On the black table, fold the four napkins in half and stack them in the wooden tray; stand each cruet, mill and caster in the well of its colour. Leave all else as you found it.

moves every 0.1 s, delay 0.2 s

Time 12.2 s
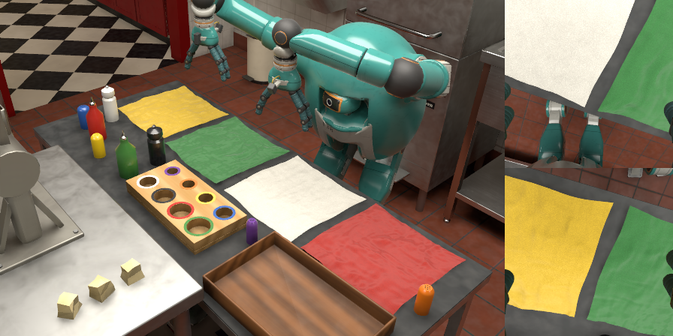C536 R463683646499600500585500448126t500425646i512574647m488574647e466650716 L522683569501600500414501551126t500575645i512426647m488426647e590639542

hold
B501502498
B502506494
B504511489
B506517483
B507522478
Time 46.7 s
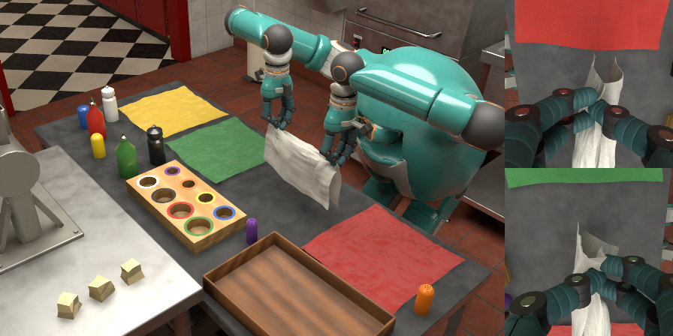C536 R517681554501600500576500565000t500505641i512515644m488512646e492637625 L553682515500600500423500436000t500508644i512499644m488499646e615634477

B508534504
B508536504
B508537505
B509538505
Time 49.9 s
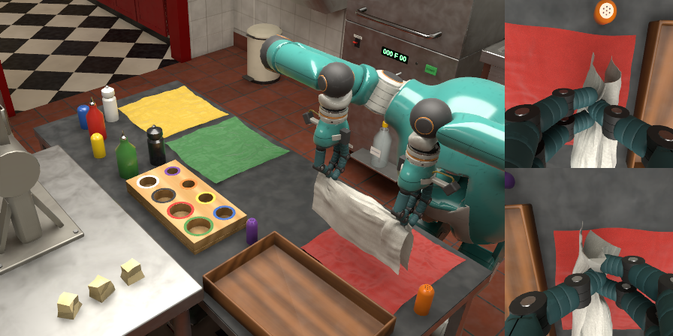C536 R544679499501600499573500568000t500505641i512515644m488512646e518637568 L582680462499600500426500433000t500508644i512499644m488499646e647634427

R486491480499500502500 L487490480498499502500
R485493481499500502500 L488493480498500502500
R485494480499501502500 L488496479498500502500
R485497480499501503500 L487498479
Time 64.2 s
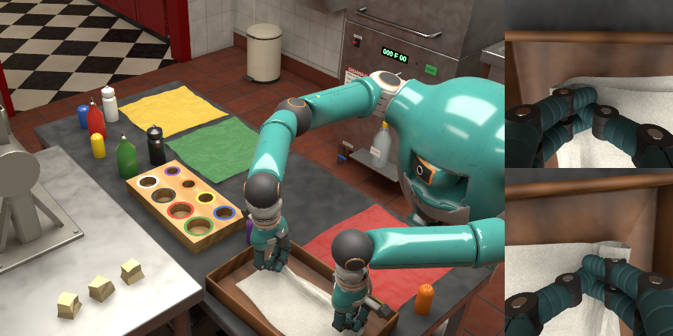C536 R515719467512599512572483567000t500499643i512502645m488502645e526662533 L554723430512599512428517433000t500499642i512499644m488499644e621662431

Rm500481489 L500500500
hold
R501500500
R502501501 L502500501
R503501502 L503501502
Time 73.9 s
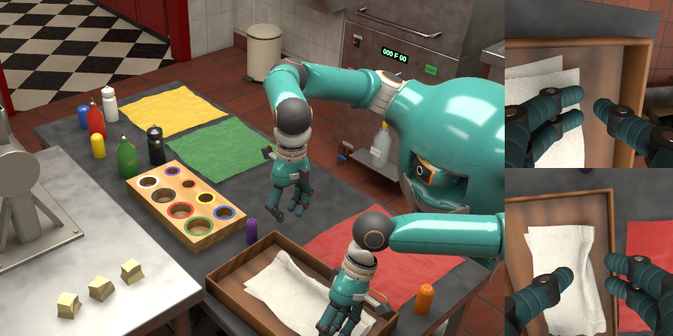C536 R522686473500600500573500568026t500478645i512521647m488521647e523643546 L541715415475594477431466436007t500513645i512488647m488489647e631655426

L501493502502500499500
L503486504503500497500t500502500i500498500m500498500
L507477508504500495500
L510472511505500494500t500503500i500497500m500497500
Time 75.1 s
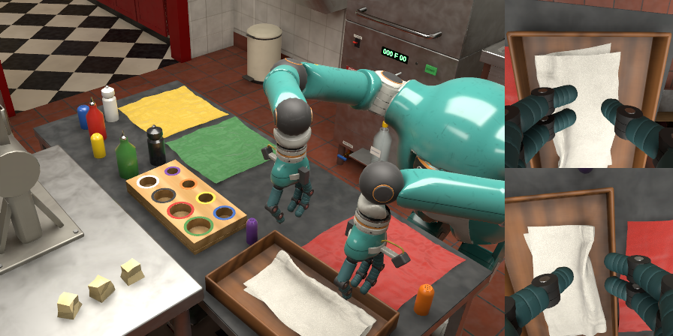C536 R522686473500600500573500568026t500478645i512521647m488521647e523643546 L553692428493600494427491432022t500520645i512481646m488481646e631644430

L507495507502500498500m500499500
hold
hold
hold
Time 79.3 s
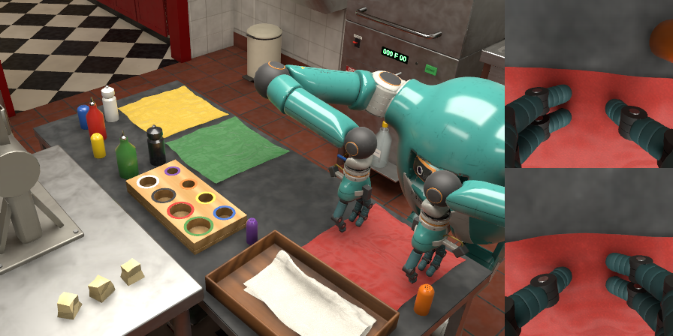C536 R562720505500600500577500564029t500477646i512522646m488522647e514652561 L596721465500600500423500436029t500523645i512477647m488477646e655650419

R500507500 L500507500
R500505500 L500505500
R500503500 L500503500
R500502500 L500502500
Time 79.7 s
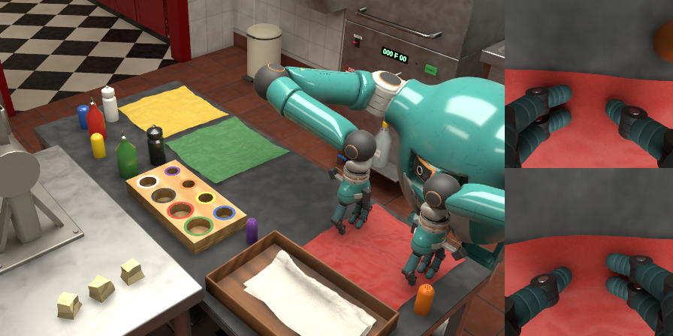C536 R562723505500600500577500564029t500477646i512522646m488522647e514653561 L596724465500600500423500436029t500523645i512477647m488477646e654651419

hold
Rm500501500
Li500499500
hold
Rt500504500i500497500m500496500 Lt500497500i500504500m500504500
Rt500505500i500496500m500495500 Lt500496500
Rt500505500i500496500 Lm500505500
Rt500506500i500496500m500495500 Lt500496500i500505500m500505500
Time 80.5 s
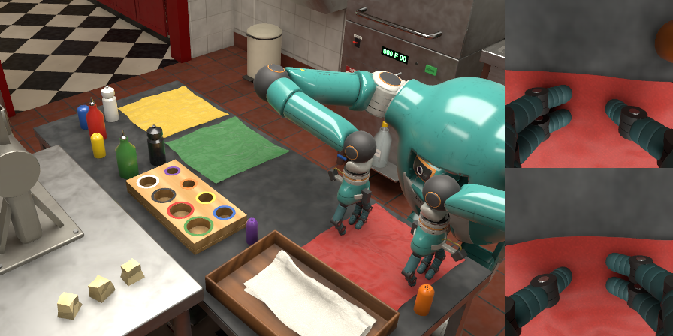C536 R562723505500600500577500564028t500477646i512522646m488522647e514653561 L597724465500600500423500436028t500523645i512478646m488477646e654652419

Rt500505500i500496500m500494500 Lt500496500i500505500m500505500
Rt500505500i500496501 Li500501500m500505500
Rt500506499i500496500m500499499 L499502499t500496501m500505500
Rt500506500i500495500 Lt500496500m500505500
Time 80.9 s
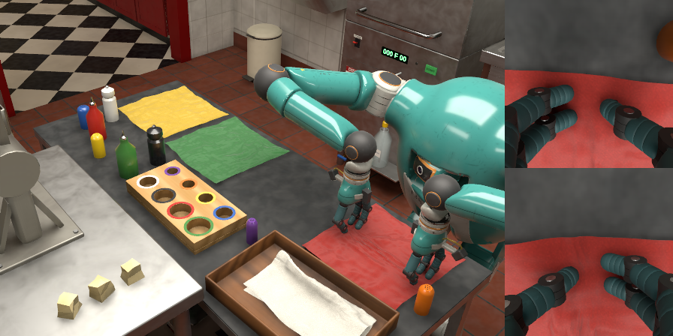C536 R562723505500600500577500564018t500483646i512517646m488520647e514653561 L597724465500600500423500436019t500518645i512479647m488483647e654652419

Rt500505500i500494500 Lt500496500m500505500
Rt500505500 Lt500495500m500505500
Rt500506499i500494499 Lt500495500i500501500m500505500
Rt500506499i500498499 Lt500496500m500505500
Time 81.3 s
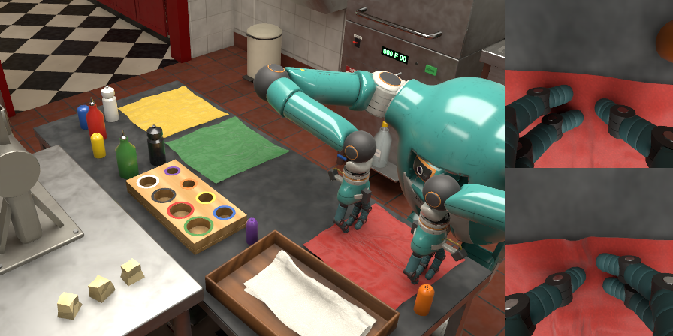C536 R562723505500600500577500564011t500489646i512514647m488519646e514653561 L597724465500600500423500436013t500513645i512479647m488489647e654652419

Rt500505500 Lt500495500m500505500
Rt500504500 Lt500495500m500505500
Rt500500501 Lt500495500m500505500
Rt500510494i500489496m500491497 Lt500495500m500505500
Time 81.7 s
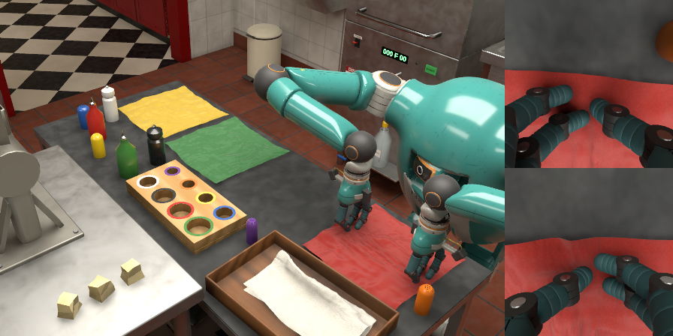C536 R562723505500600500577500564004t500495645i512513647m488519646e514653561 L597724465500600500423500436006t500509646i512478647m488494647e654652419

Rt500520487i500481492m500483494 Lt500494497i500505499m500505498
Rt500526481i500475488m500477491 Lt500483491i500514496m500513493
Rt500520486m500483493 Lt500473482i500522491m500521487
Lt500473481i500522491m500523486
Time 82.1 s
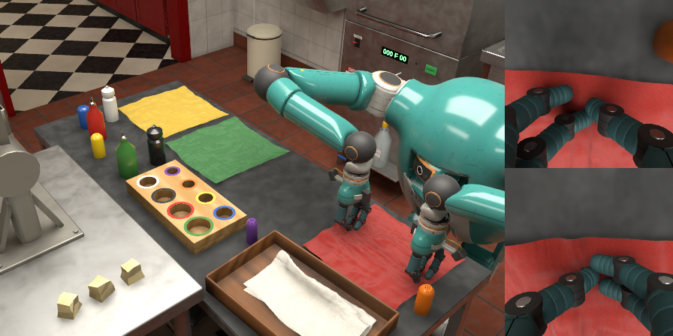C536 R562723505500600500577500564000t500502642i512508645m488513644e514653561 L596724465500600500423500436000t500505646i512479647m488498647e654652419

Lt500477484i500514494
Rt500517488
Rt500516488 Lt500480486m500521488
hold
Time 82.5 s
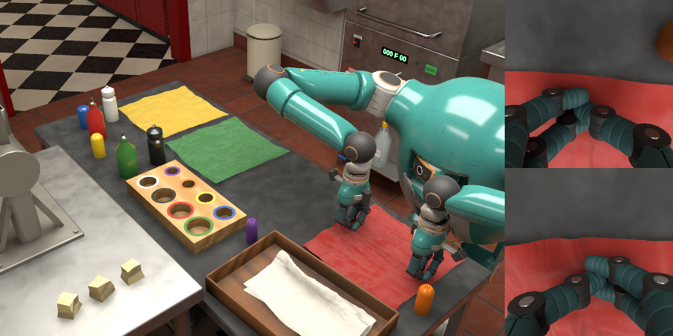C536 R562723505500600500577500564000t500506640i512505644m488509643e514653561 L597724465500600500423500436000t500496641i512492643m488501645e654652419

Rt500512492i500486493m500491496
Rt500506496i500492497m500496499 Li500512495
Rt500500499i500496499m500501501
Rt500494502i500501501m500505502
Rt500492502i500503501m500507502
Rt500500501i500499500m500502501 Lt500480486
Rt500512494i500490495m500491496 Lm500520488
Rt500522486i500482490m500482491
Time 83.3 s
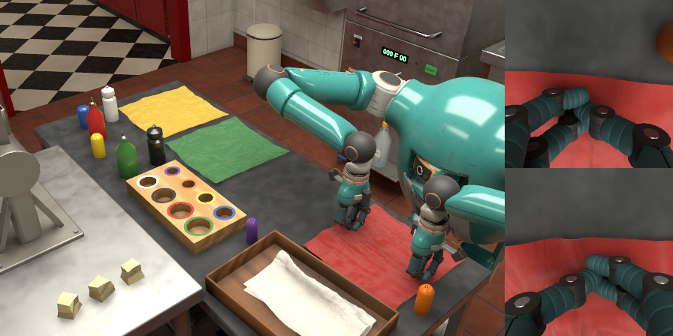C536 R562723505500600500577500564000t500501641i512506645m488513645e514653561 L596724465500600500423500436000t500496642i512492643m488502645e654652419

Rt500520486i500482490m500483492 Lt500484488i500510495m500515490
Rt500517487 Lt500487490i500507497m500511492
R501497500t500504496i500493496m500495498 L500497500t500499496i500499500m500500497
R501494501t500479504i500514501m500512502 L500494500t500521502i500484503m500479502
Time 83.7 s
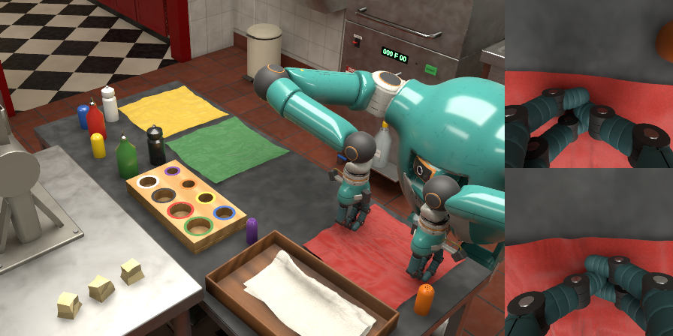C536 R562723505500600500577500564000t500506640i512505644m488509643e514653561 L596724465500600500423500436000t500496642i512492643m488502645e654652419

Rt500466506i500527503m500523504 L500494500t500534504i500476504m500465504
R500498500t500462505i500525503m500524503 Li500475503
Rt500472503i500521502m500518502 Lt500527502m500476501
Rt500486500i500511500 Li500492500
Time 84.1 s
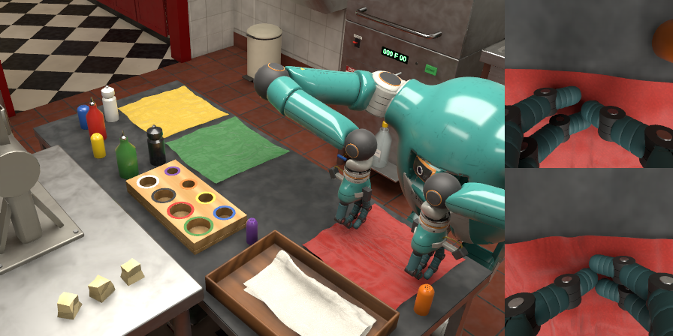C536 R562722505500600500577500564007t500491643i512514645m488517645e514653561 L596722465500600500423500436009t500510642i512481645m488488646e655651419

Rt500495500i500506499m500503500 Lt500507500m500496499
Rm500501500
hold
Li500501500
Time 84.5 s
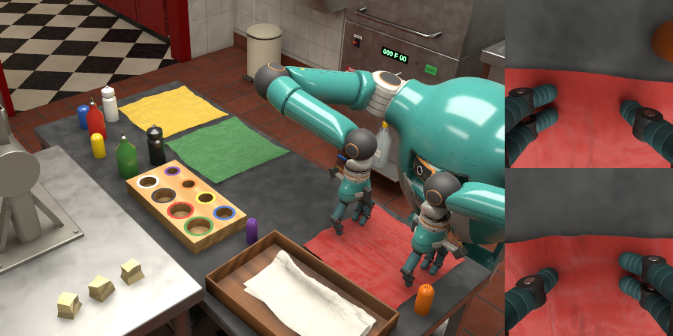C536 R562721505500600500577500564052t500465645i512534647m488534647e514652561 L596722465500600500423500436054t500536645i512465647m488465647e655651419

Lt500499501m500501500
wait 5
R500501500 L500501500e500496501
R500502500 L500502500
R500503500 L500503500
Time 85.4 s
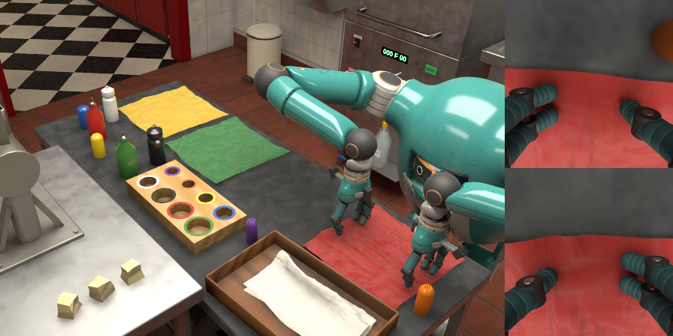C536 R562721505500600500577500564053t500464645i512535646m488534647e514652561 L596722465500600500423500436053t500535646i512466647m488466647e655651419

R500503500 L500503500
R500503500 L500503500
hold
hold
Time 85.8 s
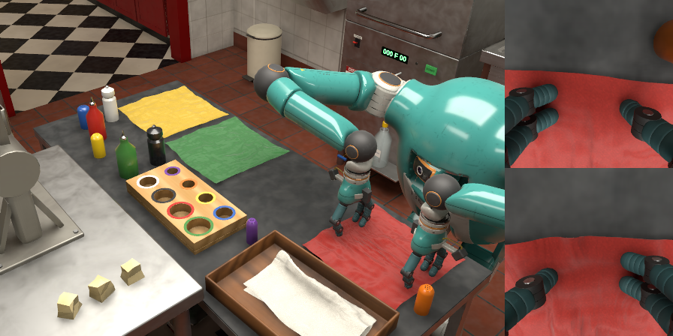C536 R562723505500600500577500564053t500464645i512535646m488534647e514653561 L596724465500600500423500436053t500535646i512466647m488466647e654651419

hold
Rt500505500i500495500m500495500 Lt500495500i500505500m500505500
hold
Rm500495500 Lt500494500m500505500
Rt500505500i500495500m500495500 L500501500t500494500i500505500m500506500
Rt500505500i500495500m500494500 Lt500494500i500505500m500506500
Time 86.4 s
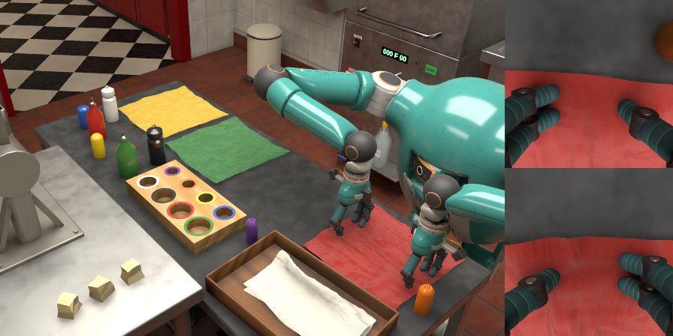C536 R562723505500600500577500564047t500467645i512532646m488532647e514653561 L597724465500600500423500436047t500532646i512468647m488468647e654651419

Rt500505500 Lt500494500i500505500
Rt500505500i500496500m500494500 Lt500494500i500505500m500506500
Rt500505500i500496500m500494500 Lt500494500i500505500
Rt500505500i500496500 Lt500494499i500505500m500503499
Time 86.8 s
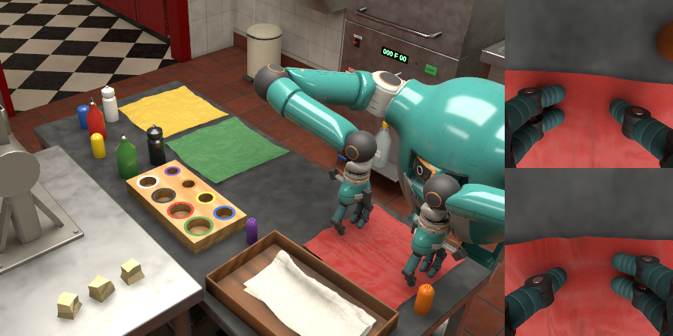C536 R562723505500600500577500564036t500473645i512527646m488526647e514653561 L597724465500600501423500436037t500526646i512473647m488471647e654651419

Rt500505500i500496500m500494499 Lt500494500i500505500m500501499
Rt500505500i500496500m500494499 Lt500494500i500505500m500501499
Rt500504500i500496500 Li500505500
Rt500504500i500496500m500495500 Lt500495500i500506500
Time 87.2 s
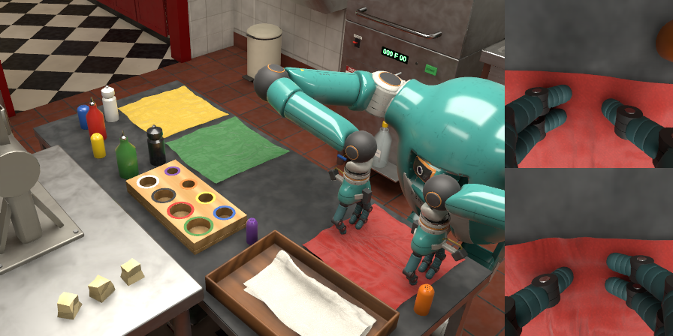C536 R562723505500600500577500564026t500479645i512523646m488521647e514653561 L597724465500600501423500436027t500519645i512478647m488473647e654651419

Rt500504500i500496500m500496500 Lt500495500
Rt500504500i500496500m500496500 Lt500495500i500501499
Rt500504500i500496500m500496500 Lt500495500i500501499
Rt500504500i500496500m500496500 Lt500495500
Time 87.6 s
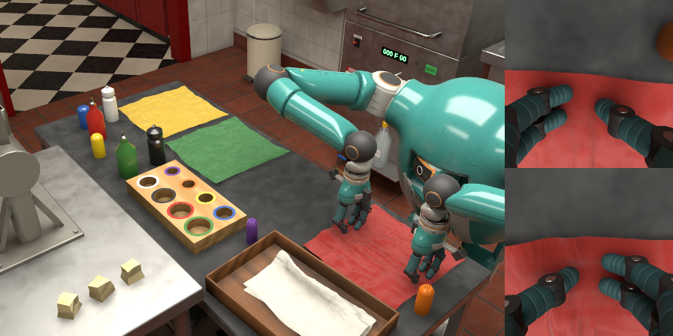C536 R562723505500600500577500564016t500484645i512518646m488515646e514653561 L597724465500600500423500436020t500513646i512479647m488473646e654651419

Rt500504500i500496500m500496500 Lt500495500
Rt500504500i500496500m500496500 Lt500494499
Rt500504500i500496500m500496500 Lt500494499
Rt500504500i500496500m500496500 Lt500498499i500501500m500501500
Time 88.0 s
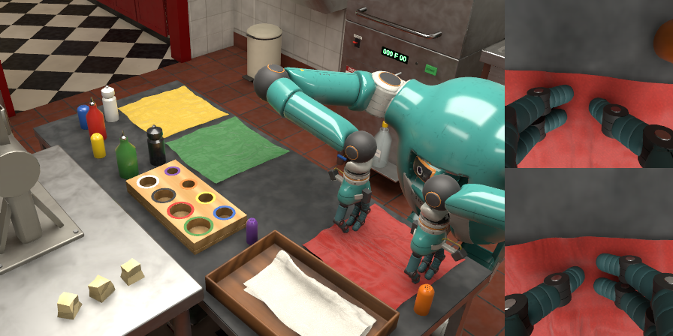C536 R562723505500600500577500564007t500488645i512514646m488511646e514653561 L596724465500600500423500436015t500508646i512479647m488473646e654651419

Rt500504500i500496500m500495500 Lt500496498i500504499m500504499
Rt500505500i500496500m500495500 Lt500494497i500506499m500506499
Rt500504500i500496500m500495500 Lt500494497m500506499
Rt500505500i500495500m500495500
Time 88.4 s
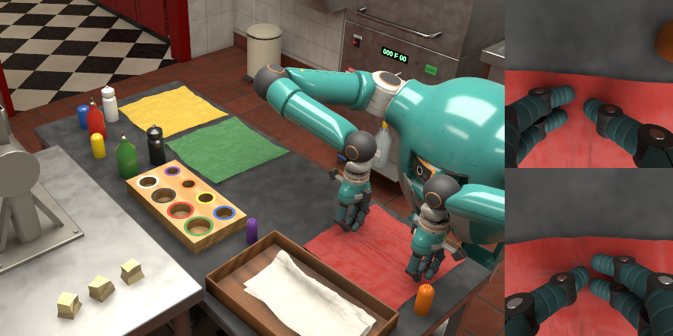C536 R562723505500600500577500564000t500493645i512509646m488506646e514653561 L597724465500600500423500436009t500504645i512480646m488474646e654651419

Ri500495500 Lt500497499i500503499m500503499
Ri500495500 Lt500503503i500502501m500502501
Rt500502499i500499499m500497499 Lm500502501
Rt500506497i500496498m500494497 Li500502502
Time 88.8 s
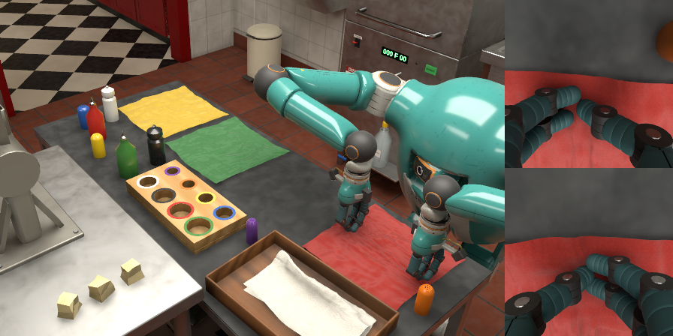C536 R562723505500600500577500564000t500496646i512505647m488504648e514653561 L597724465500600500423500436000t500498642i512486645m488480645e654651419

Rt500509496i500494497m500492497 Li500503501m500503501
Rt500510495i500493497m500491496 Li500504500m500504500
L500500500i500506499m500504500
Rt500509496 Li500506499m500505500
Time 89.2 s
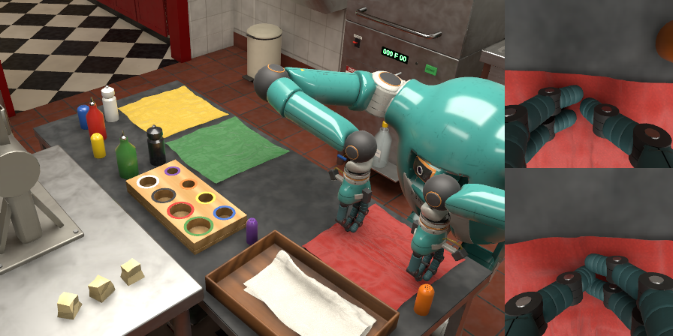C536 R562723505500600500577500564000t500497646i512505647m488503647e514653561 L597724465500600500423500436000t500501645i512487647m488482647e654651419

Li500505500m500505500
Li500505500m500505500
Li500505500m500505500
Lt500506500i500501499m500504500
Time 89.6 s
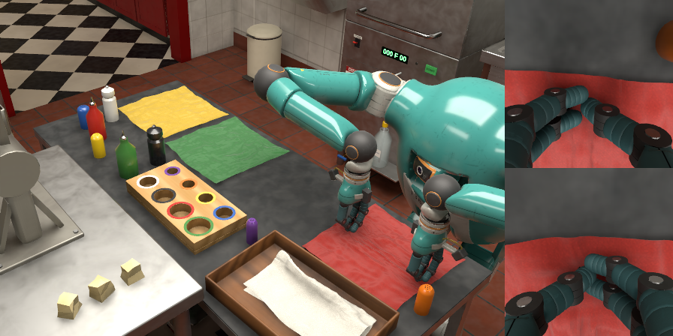C536 R562723505500600500577500564000t500498646i512505647m488502647e514653561 L597724465500600500423500436000t500502645i512491647m488488647e654651419

R499498499t500501498i500500499m500499498 L499499499t500515500i500491499m500494500
R498496499t500484500i500515500m500516500 L498497499t500517499i500481498m500485500
Rt500473500i500527500m500526500 Lt500526500i500475500m500476500
Rt500470500i500524500m500523500 Lt500522500i500479500m500480500
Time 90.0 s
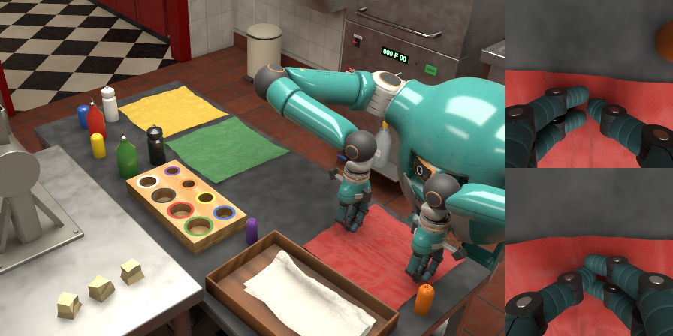C536 R562722505500600500577500564000t500497646i512505647m488503647e514653561 L596723465500600500423500436004t500510646i512490646m488489647e654651419

Rt500479500i500519500m500521500
L500500500m500494500
hold
hold
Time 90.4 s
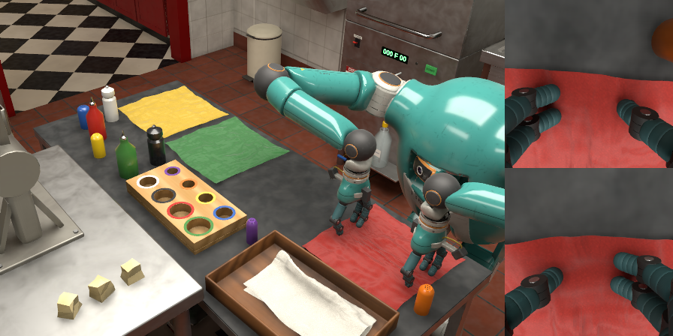C536 R562722505500600500577500564045t500467646i512531647m488529647e514653561 L596723465500600500423500436050t500534646i512467646m488467647e654650419

hold
Ri500501500
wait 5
R500501500 L500502500
R500503500 L500503500
R500504500 L500503500
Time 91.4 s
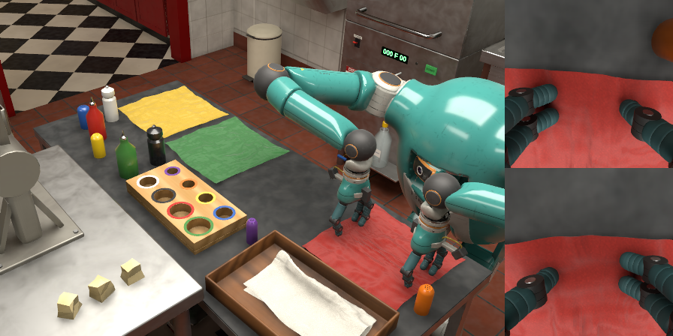C536 R562722505500600500577500564052t500465646i512534647m488534647e514653561 L596723465500600500423500436053t500535646i512465646m488466647e654650419

R500503500 L500503500
R500503500 L500503500
L500503500
Rm500501500 Lm500499500
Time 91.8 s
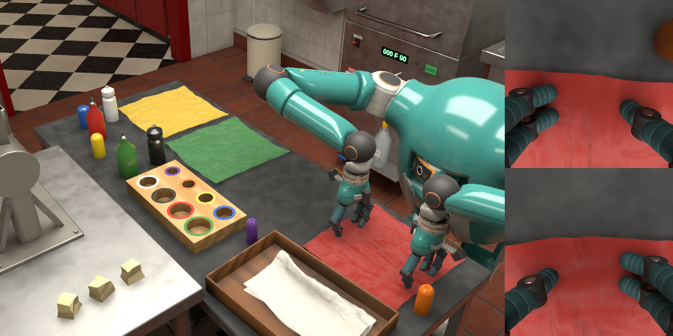C536 R562723505500600500577500564052t500465646i512534647m488534647e514654561 L596724465500600500423500436053t500535646i512465646m488466647e654651419

Li500500501
Rm500502500
Rt500503500i500498500m500498500 Lt500497500i500502501m500502501
Rt500505500i500495500m500495500 Lt500495500i500505501m500504501
Lt500495500m500505500
Rt500505500i500495500m500495500 Lt500495500i500505500m500505500
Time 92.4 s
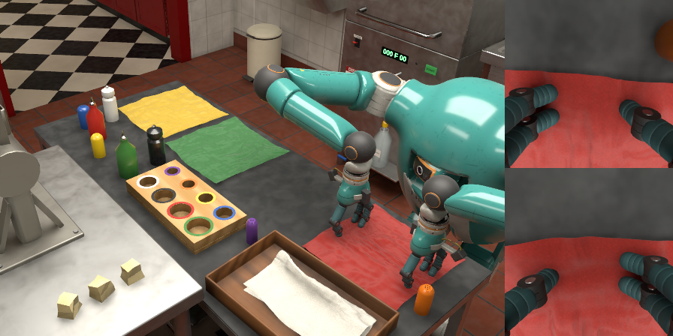C536 R562723505500600500577500564051t500466646i512534646m488533646e513654561 L596724465500600501423501436051t500534646i512466646m488467646e654651419

Rt500506500i500495500m500495500 Lt500495500i500505500m500505500
R499503500i500495500m500495500 Lt500495500m500505500
Rt500506500i500495500m500495500 Lt500495500i500501500m500505500
Rt500506499m500495500 Lt500494500m500505500
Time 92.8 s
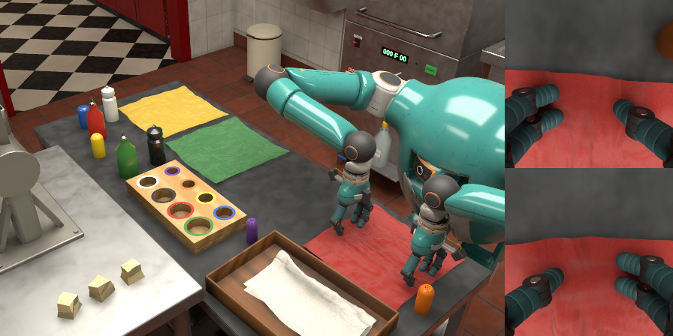C536 R562723505500600500577500564043t500470646i512531647m488529647e514654561 L597724465501600501423501436043t500529646i512467647m488471647e654651419

Rt500506499i500495500m500495500 Lt500494500m500506500
R499503500t500506500i500494500m500495500 Lt500494500
Rt500505500m500495500 Lt500494500m500501500
Rt500505500i500494500m500495500 Lt500494500
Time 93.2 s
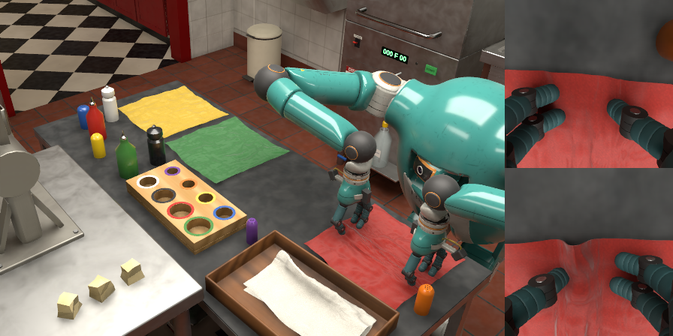C536 R562723505500600500577500564035t500476645i512530647m488525647e513654561 L597724465500600501423501436037t500523646i512467647m488472647e654651419

Rt500506500i500499500m500494500 Lt500494500
Rt500506500m500494500 Lt500493499
Rt500506500m500494500 Lt500495498i500503500m500505499
Rt500506499m500498499 Lt500484493i500513497m500515496
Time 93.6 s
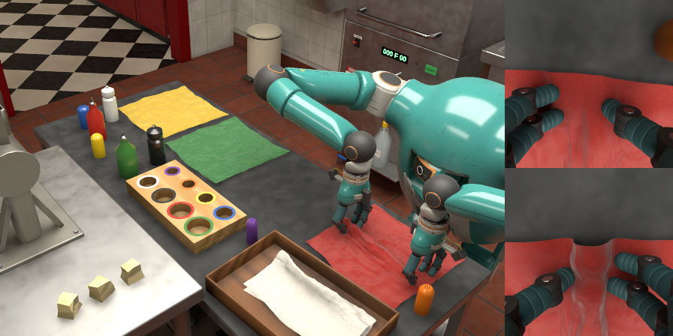C536 R562723505500600501577499564028t500481646i512530647m488522647e513654561 L596724465500600500423500436033t500519646i512467647m488471647e654651419

Rt500506499 Lt500476487i500522494m500523493
Rt500505500 Lt500474485i500525493m500524492
Rt500505500m500499500 Lt500482490i500520494m500518494
Rt500504500 Lt500490496i500512496m500512496
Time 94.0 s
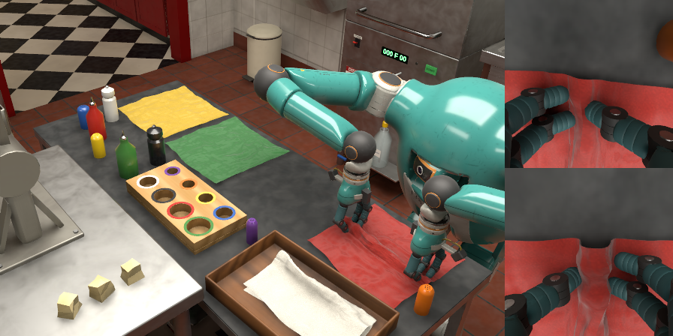C536 R562723505501600500577499564021t500487645i512530647m488522647e513654561 L596724465500600500423500436000t500500638i512481643m488486643e654651419

Rt500505500i500499500 Lt500491497i500510497m500511497
Rt500505500m500499500 Lt500490496i500511497m500512496
Rt500505500 Lt500489494i500512496m500513495
Rt500505500 L500502500t500488493i500513495m500514494
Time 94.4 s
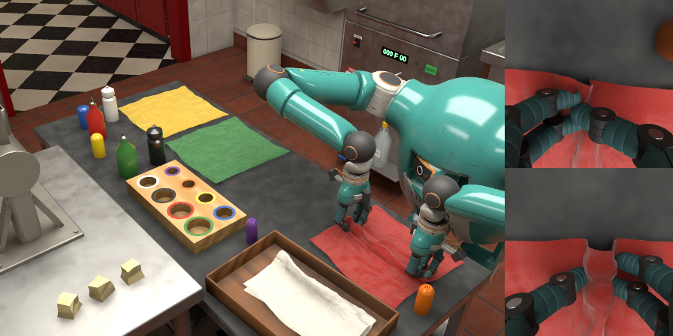C536 R562723505500600500577499564017t500492646i512530647m488522647e513654561 L596724465500600500423500436000t500494637i512488642m488492642e654651419

Rt500504498i500496499m500496499 Li500514495
Rt500515492i500486497m500487496 Lt500487492m500515493
Rt500524484i500478493m500478492 Li500515494
Rt500525482i500475492m500476490 Lt500486491
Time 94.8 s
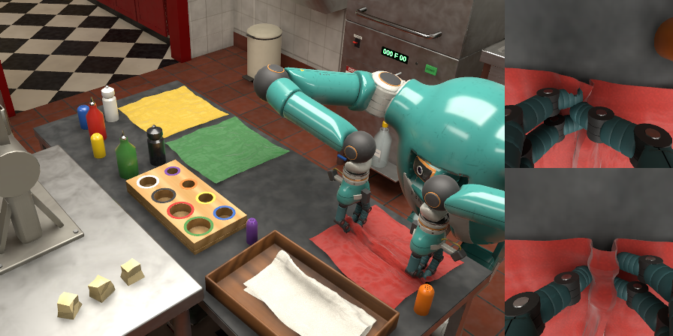C536 R562723505500600500577500564012t500496645i512530647m488521647e513654561 L596724465500600500423500436000t500493638i512488643m488492643e654651419

Rt500519487 Lm500516493
hold
Ri500487496 Lt500486490i500516493
Rm500479492 Lt500485490m500516492
hold
Ri500486495
Rt500518487 L501504499i500517493m500517492
R499502500
hold
